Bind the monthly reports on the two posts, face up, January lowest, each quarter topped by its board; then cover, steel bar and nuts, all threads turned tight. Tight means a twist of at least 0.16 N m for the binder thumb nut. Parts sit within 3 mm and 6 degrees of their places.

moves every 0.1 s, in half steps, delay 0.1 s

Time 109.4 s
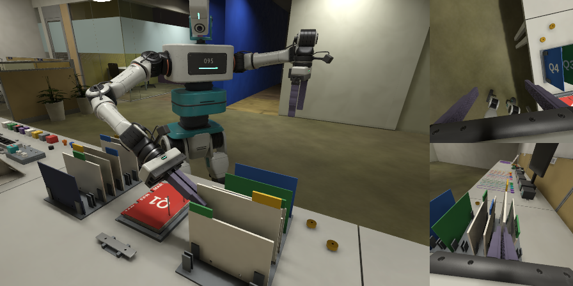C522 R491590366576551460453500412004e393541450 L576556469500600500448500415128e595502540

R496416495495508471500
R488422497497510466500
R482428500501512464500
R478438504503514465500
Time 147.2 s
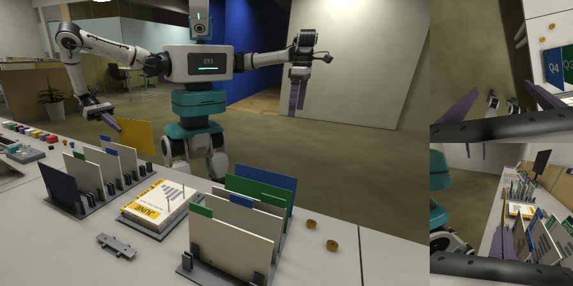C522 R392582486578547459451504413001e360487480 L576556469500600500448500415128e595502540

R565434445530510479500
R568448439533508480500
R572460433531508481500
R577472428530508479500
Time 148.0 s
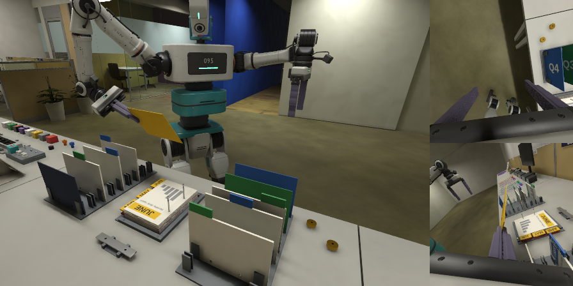C522 R424563460586540469450556434001e381463475 L576556469500600500448500415128e595502540

R585508433524518475500e484532481
R587512436521522474500e466548485
R590516442517524474500e449568486
R592522452512526474500e432598488
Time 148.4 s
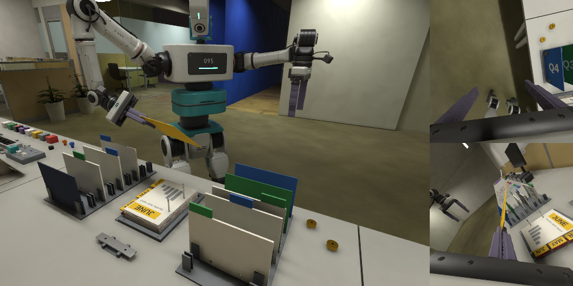C522 R443565446588530465455575452001e379469471 L576556469500600500448500415128e595502540

R592524461509528473500e420632496
R584520480508528474500
R572516497509528476500
R551516514507528477500
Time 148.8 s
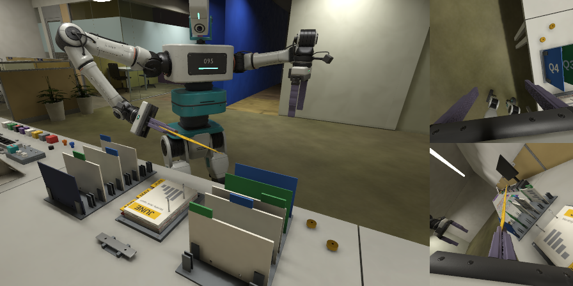C522 R463569438585517450463587467001e363496470 L576556469500600500448500415128e595502540

R531522527506530480500
R517528532504532480500e479682601
R507534530503534483500e500666613
R492538521504534485500e519630604
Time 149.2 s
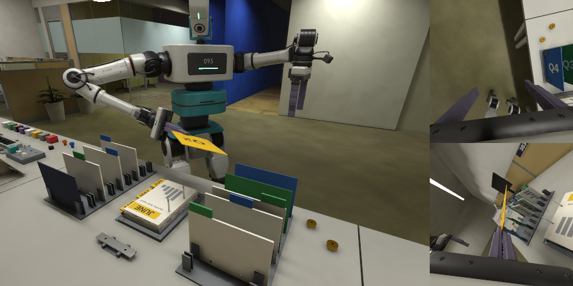C522 R471573443574506433472594478001e354535486 L576556469500600500448500415128e595502540

R485534514505534487500e528596586
R476532500506534488500
R469528486506534488500
R465532472507534488500
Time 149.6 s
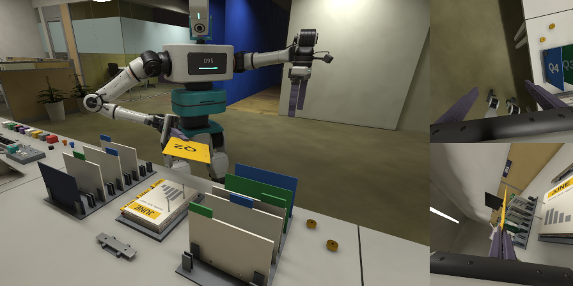C522 R468581446554502416478597488001e359558506 L576556469500600500448500415128e595502540

R464538462507534488500
R470546455505534487500
R478552453503536488500
R485554454505536487500
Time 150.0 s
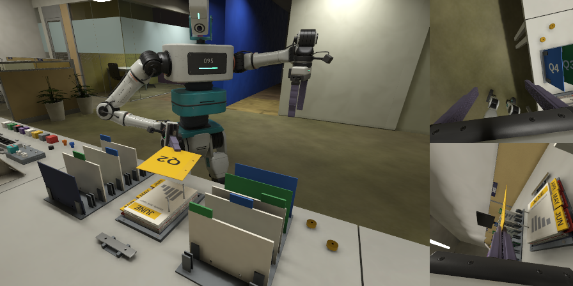C522 R460589438530502405485599497001e368570515 L576556469500600500448500415128e595502540

R487554458504534485500
R492536473502522490500
hold
R500502500502500499500
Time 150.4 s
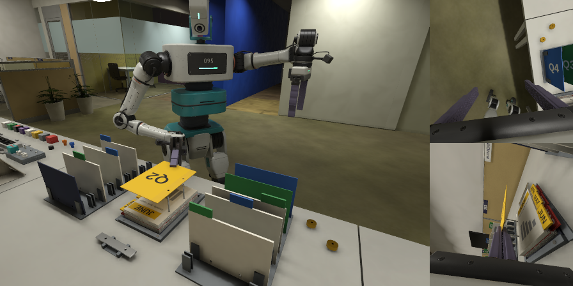C522 R458600429508502400495600502001e383581519 L576556469500600500448500415128e595502540

R500500500
hold
hold
R500508500
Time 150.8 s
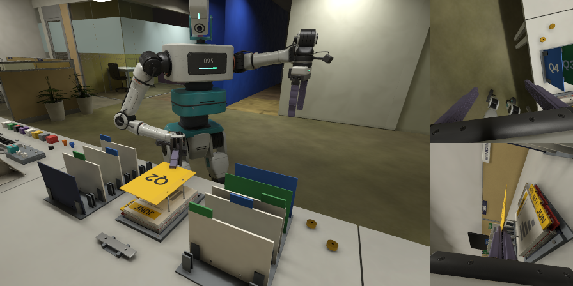C522 R458600429507503400495600503001e383581519 L576556469500600500448500415128e595502540

R498516501
R500516500
R500512500
R500510500
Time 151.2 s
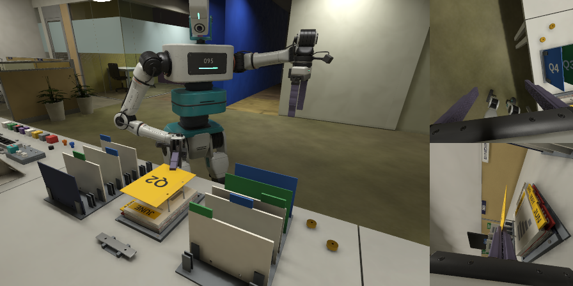C522 R457603429507503400495600503001e383581519 L576556469500600500448500415128e595502540

R500510500
R500510500
R500512500
R500512500503502501500
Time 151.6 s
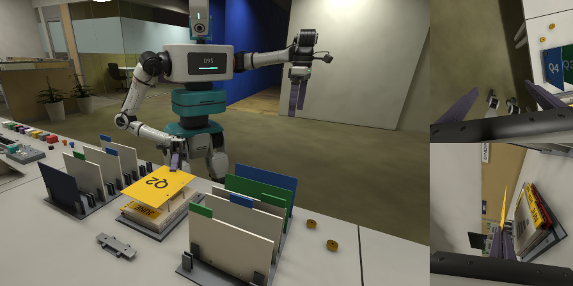C522 R457604429508501400496600501001e384582519 L576556469500600500448500415128e595502540

hold
hold
hold
R500496500
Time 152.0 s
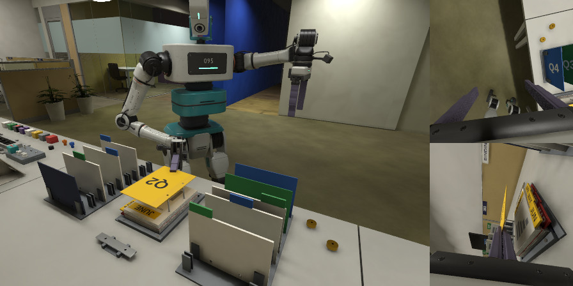C522 R458604429507500400496600500001e385582519 L576556469500600500448500415128e595502540

R500486500
R500486500
hold
hold
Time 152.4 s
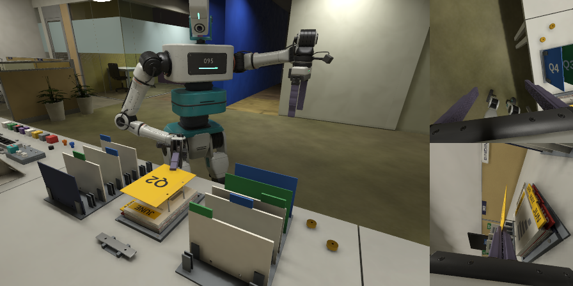C522 R458602429507503400495600502001e384582519 L576556469500600500448500415128e595502540

R500498500
hold
hold
hold
